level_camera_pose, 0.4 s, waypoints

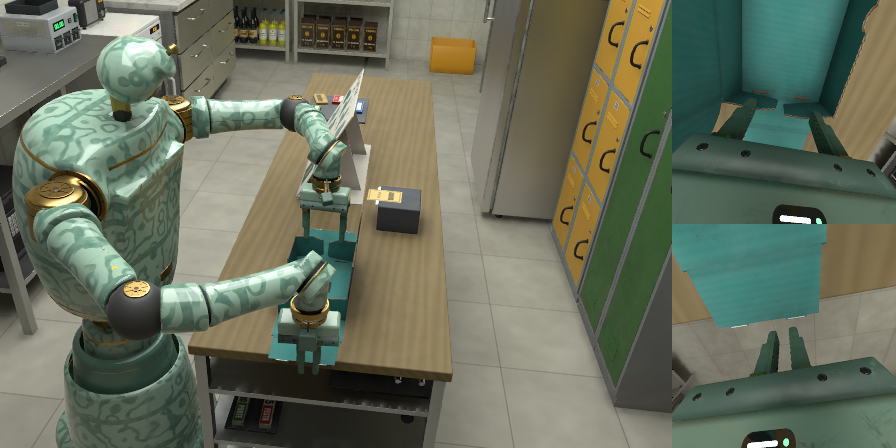R -21 842 855, 0 100 -2, 100 0 -5, 16. L 1 784 1235, 0 100 -8, -98 1 19, 75. Base. Camera 858, 2 52 85, 100 -4 0
R495710464500600498600500495016 L500696559500600492402501519075 B500500500

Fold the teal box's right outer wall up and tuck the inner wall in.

R496712467502600498600498496016 L500699559500600493402501519076
